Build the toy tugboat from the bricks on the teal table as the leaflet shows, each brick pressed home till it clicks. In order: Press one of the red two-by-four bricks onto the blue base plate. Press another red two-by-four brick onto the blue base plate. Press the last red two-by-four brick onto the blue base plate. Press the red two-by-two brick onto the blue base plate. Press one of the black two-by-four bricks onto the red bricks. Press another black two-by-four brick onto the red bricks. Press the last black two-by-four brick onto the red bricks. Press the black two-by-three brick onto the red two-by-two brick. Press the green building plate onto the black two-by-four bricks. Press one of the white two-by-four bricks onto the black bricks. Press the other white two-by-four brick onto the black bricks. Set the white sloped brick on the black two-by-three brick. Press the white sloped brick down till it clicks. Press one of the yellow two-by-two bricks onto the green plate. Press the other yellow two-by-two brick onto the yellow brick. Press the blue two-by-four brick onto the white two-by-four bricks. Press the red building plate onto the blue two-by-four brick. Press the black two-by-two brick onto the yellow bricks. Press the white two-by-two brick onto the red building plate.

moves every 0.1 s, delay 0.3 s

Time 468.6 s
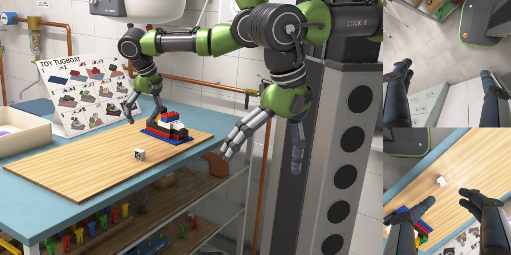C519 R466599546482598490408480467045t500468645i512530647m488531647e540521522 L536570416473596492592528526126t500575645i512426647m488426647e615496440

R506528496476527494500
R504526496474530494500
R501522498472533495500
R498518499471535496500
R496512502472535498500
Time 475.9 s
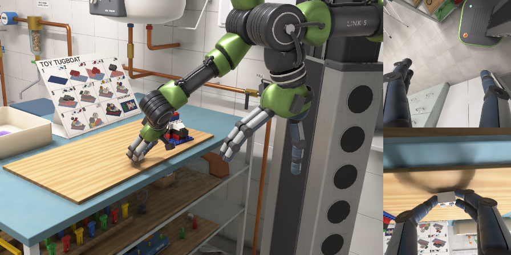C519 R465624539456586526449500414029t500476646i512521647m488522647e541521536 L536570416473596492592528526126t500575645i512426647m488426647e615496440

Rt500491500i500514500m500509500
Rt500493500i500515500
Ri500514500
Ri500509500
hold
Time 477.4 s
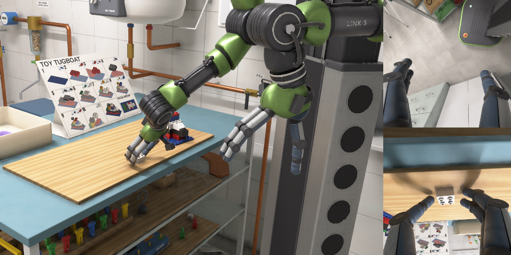C519 R465624538456586526449500414051t500466645i512536646m488533647e541521536 L536570416473596492592528526126t500575645i512426647m488426647e615496440

R499477501498496490500
R497478502495491481500
R494481503491487473500
R493484503488482468500
R493486503488482470500
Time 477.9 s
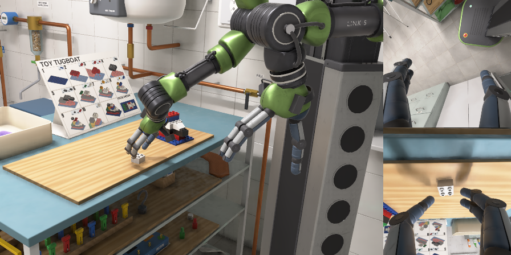C519 R465616539463590522453502412049t500466645i512533646m488533647e545520536 L536570416473596492592528526126t500575645i512426647m488426647e615496440

R495489503489484475500
R497492502493488483500
R499496502496493490500
hold
hold
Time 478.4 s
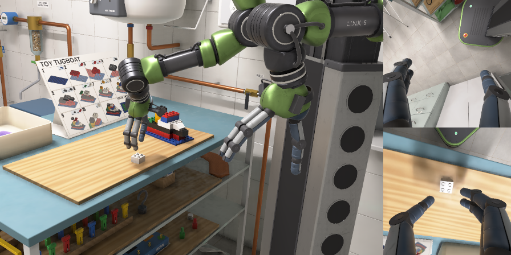C519 R463611539496600502474501403049t500466645i512533646m488533647e539521529 L536570416473596492592528526126t500575645i512426647m488426647e615496440

hold
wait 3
Rt500498501i500502501m500502501
Rt500488503i500512503m500512503
Rt500474503i500526503m500526503
Rt500466500i500531500m500535499
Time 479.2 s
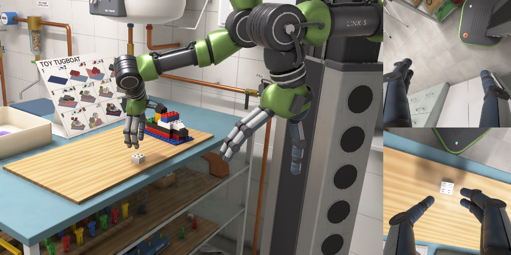C519 R463611540500600500477500403050t500466646i512533647m488533647e538521528 L536570416473596492592528526126t500575645i512426647m488426647e615496440

Rt500470497i500529497
Ri500519497m500518497
Ri500510498m500509498
Rm500504499
hold
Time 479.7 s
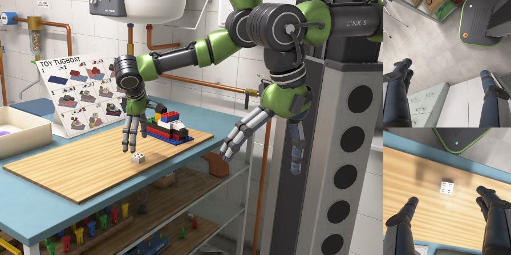C519 R463611540500600500477500403125t500428646i512571648m488570648e538521528 L536570416473596492592528526126t500575645i512426647m488426647e615496440

Rt500508500i500492500m500492500
Rt500512500i500488500m500488500
Rt500511500m500489500
Rt500510499i500490499m500490499
Rt500511499i500490499m500490499
Rt500511500i500489500m500489500
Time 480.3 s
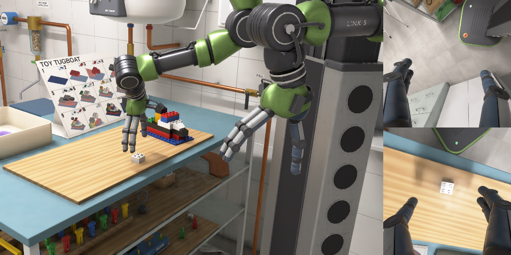C519 R463611540500600500477500403110t500436646i512563647m488563647e538521528 L536570416473596492592528526126t500575645i512426647m488426647e615496440

Rt500512500i500488500m500488500
Rt500513496i500488497m500488496
Rt500512492i500488493m500488492
Rt500513486i500487487m500487486
Rt500512488i500488487m500488488
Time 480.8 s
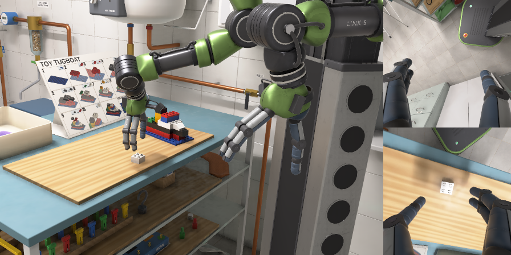C519 R463611540500600500477500403076t500453645i512547646m488546646e538521528 L536570416473596492592528526126t500575645i512426647m488426647e615496440

Rt500511492i500489491m500489492
Rt500510496i500490495m500490496
Rt500509499i500491499m500491499
Rt500506499i500494499m500494499
Rt500505500i500495500m500495500
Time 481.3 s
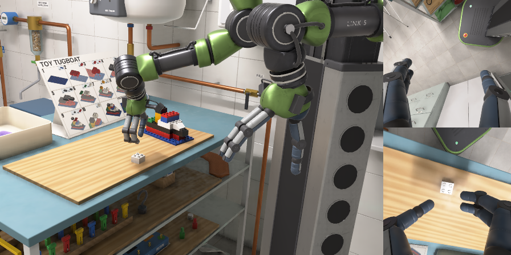C519 R463611540500600500477500403039t500472630i512528631m488527631e538521528 L536570416473596492592528526126t500575645i512426647m488426647e615496440

Rt500502500i500499500m500499500
Rt500504498i500498499m500498499
Rt500501500i500499500m500499500
Rt500503498i500498499m500498499
Rt500500501i500500501m500499500
Rt500503499i500498499m500498499
Rt500499501i500499501m500499501
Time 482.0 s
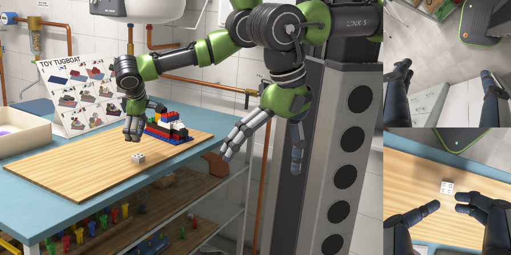C519 R463611540500600500477500403021t500481629i512520630m488519630e538521528 L536570416473596492592528526126t500575645i512426647m488426647e615496440

hold
Rm500500501
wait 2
R501506499500508500500
R502512498500516500500
R502517498500522500500
R502517499500522500500
R502512499500517500500
hold
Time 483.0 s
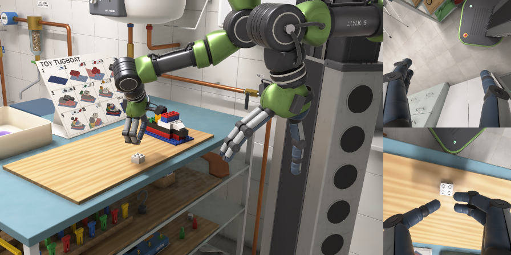C519 R464614539500600500464500407022t500480629i512519631m488519631e535522528 L536570416473596492592528526126t500575645i512426647m488426647e615496440

hold
R500501500
hold
R500500500
hold
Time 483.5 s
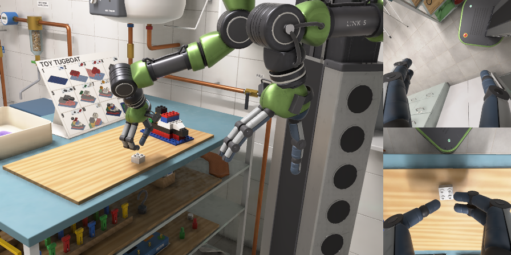C519 R464617539500600500451500413022t500480629i512519631m488519631e532522528 L536570416473596492592528526126t500575645i512426647m488426647e615496440

hold
R500506499
R499512499
R499516499
R499517500
R500514500
R500511500t500504500i500495500m500496500
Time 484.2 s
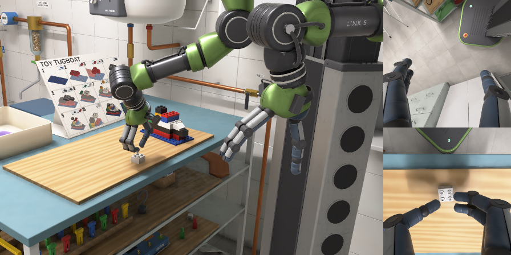C519 R464620539500600500451500413022t500480629i512519631m488519631e530523528 L536570416473596492592528526126t500575645i512426647m488426647e615496440

R500507500t500505500m500495500
Rt500505500i500494500m500495500
Rt500505500i500494500m500495500
Rt500501499i500498499m500499499
Rt500505497i500496497m500496497
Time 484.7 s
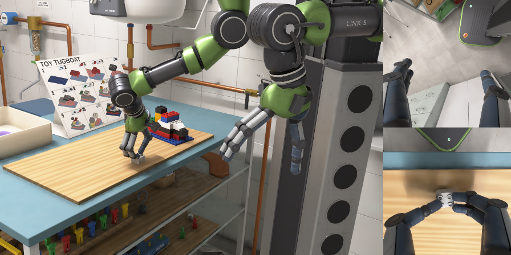C519 R464624539500600500451500413015t500483629i512515631m488515631e528523527 L536570416473596492592528526126t500575645i512426647m488426647e615496440

Rt500509494i500493495m500493495
Rt500510494
Ri500492496
R500498500
R500493500
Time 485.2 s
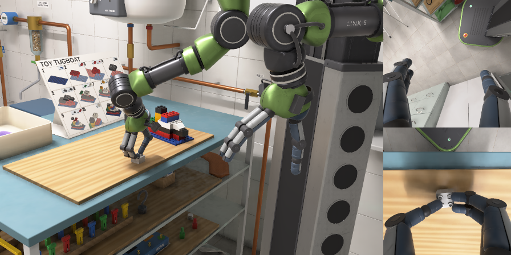C519 R464624539500600500450500413015t500483629i512515631m488515631e528523527 L536570416473596492592528526126t500575645i512426647m488426647e615496440

R501484503
R503473510500502500500
R508466523500504500500
R514465540500508500500
R519467555500510500500
R522469565500511500500
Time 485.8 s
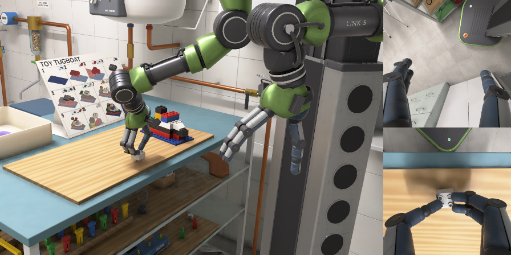C519 R464619540500600500450500414015t500483629i512515631m488515631e532522527 L536570416473596492592528526126t500575645i512426647m488426647e615496440

R524471570501511500500
R524471572501510500500
R525473572502509499500
R524475572502507499500
R523480569
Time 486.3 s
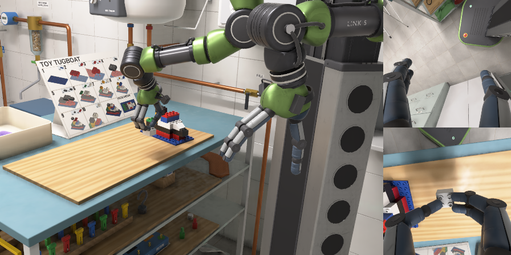C519 R472606563499600499438498421014t500483629i512515631m488515631e537521520 L536570416473596492592528526126t500575645i512426647m488426647e615496440

R522487564
R518494552
R513499536
R507501521
R503501510
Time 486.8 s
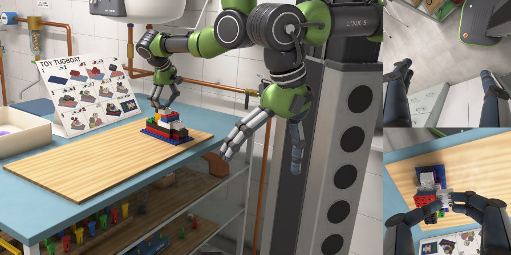C519 R483597590500600499433499426014t500483629i512515631m488515631e529522519 L536570416473596492592528526126t500575645i512426647m488426647e615496440

hold
hold
Rt500508496i500493497m500493497
Rt500507496i500494497m500494497
hold
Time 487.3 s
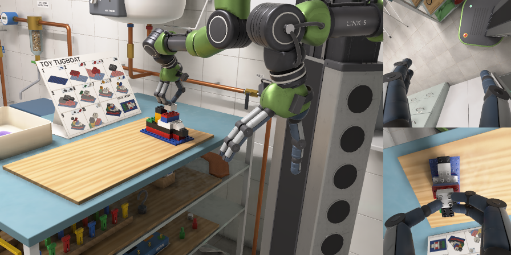C519 R485598598500600500433500426014t500483629i512515631m488515631e527522520 L536570416473596492592528526126t500575645i512426647m488426647e615496440

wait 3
R500502499
R500505499500501500500
R500507499
R500507499
R500506499
R500505499
R499504500
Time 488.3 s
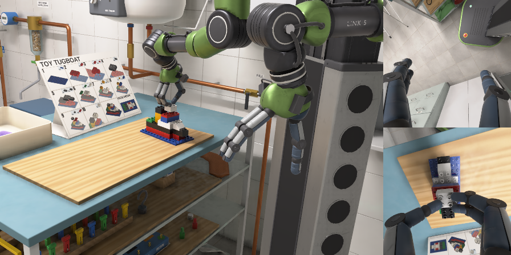C519 R485599598500600500432500426015t500483629i512515631m488515631e527522521 L536570416473596492592528526126t500575645i512426647m488426647e615496440

R499503501
R499505500
R500508499
R500512499t500508496
R501515499t500509495i500494497m500493497
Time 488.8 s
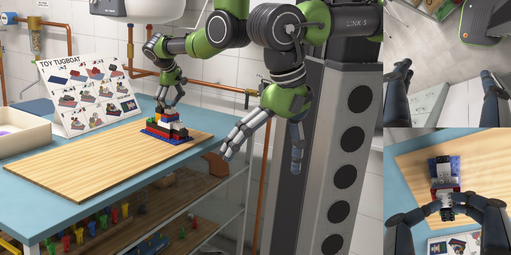C519 R485601598500600500432500427015t500483629i512515631m488515631e527523521 L536570416473596492592528526126t500575645i512426647m488426647e615496440

R500513499t500510495i500493497
R500513499m500492497
hold
hold
hold
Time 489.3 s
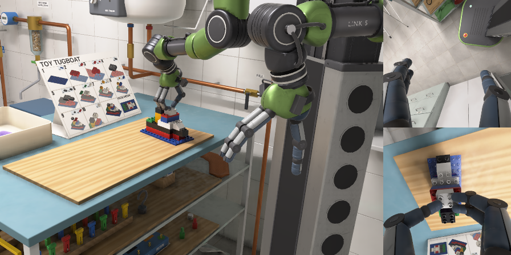C519 R485603598500600501432501427015t500483627i512515630m488515630e526522522 L536571416473596492592528526126t500575645i512426647m488426647e615496440

R500507499t500505499i500496499m500496499
R500503499t500500501i500499500m500499500
R500500499t500499500i500501500m500501500
R500498499
R500497499499500500500t500499500
R500496499
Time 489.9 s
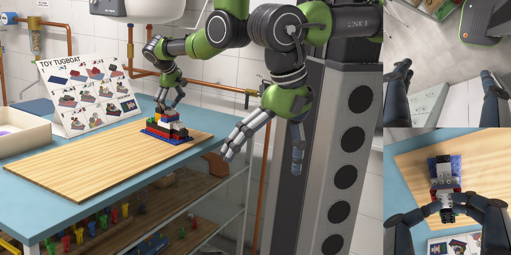C519 R485602598500600501432501427016t500483627i512515629m488516630e526523521 L536570416473596492592528526126t500575645i512426647m488426647e615496440

R501492499i500502500m500502500
R502487498t500499501
R508478494500502500500i500502501
R517470489500504500500t500494502i500505501m500505501
R532467478500507500500t500486502i500514501m500514501
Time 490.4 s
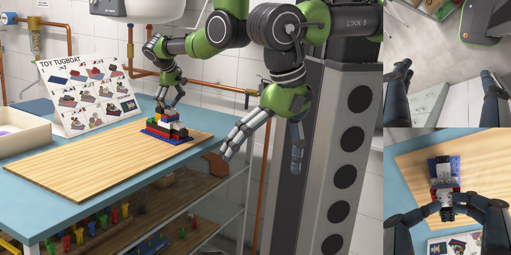C519 R485600597500600500432500427018t500482627i512517630m488517630e527523521 L536570416473596492592528526126t500575645i512426647m488426647e615496440

R545467469500511500500t500479512i500521511m500521511
R555468461500515500500t500480515i500521515m500521515
R559470459500518500500i500514512
R554473459500518499500
R546478463500517499500
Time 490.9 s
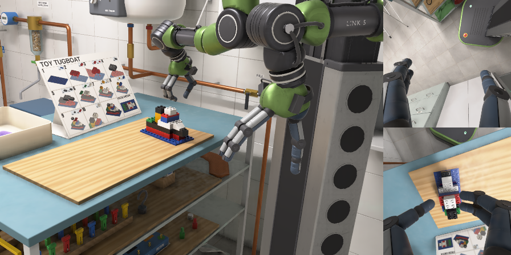C519 R498588588500600500424500435058t500462639i512537640m488537640e536520508 L536570416473596492592528526126t500575645i512426647m488426647e615496440

R533485470500513499500t500499500
R521491479499509499500
R511496488
hold
hold
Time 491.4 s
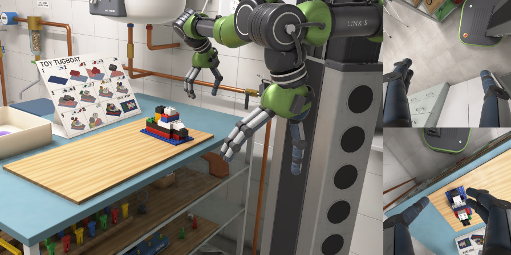C519 R515579574500600500412500452070t500456644i512543645m488543645e542513491 L536570416473596492592528526126t500575645i512426647m488426647e615496440

R500500499500500500500
hold
hold
R500500500
hold
hold
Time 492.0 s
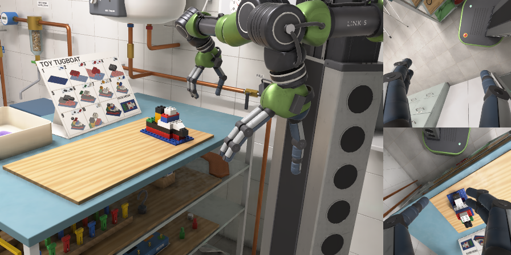C519 R516579572500600500411500454070t500456644i512543645m488543645e543513490 L536570416473596492592528526126t500575645i512426647m488426647e615496440

hold
hold
hold
hold
hold
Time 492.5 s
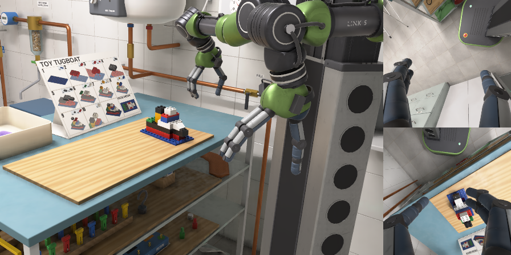C519 R516579572500600500411500453070t500456644i512543645m488543645e543513490 L536570416473596492592528526126t500575645i512426647m488426647e615496440

hold
hold
hold
hold
hold
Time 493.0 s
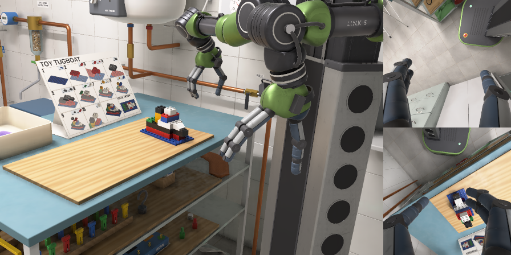C519 R516579572500600500411500453070t500456644i512543645m488543645e543513490 L536570416473596492592528526126t500575645i512426647m488426647e615496440

done
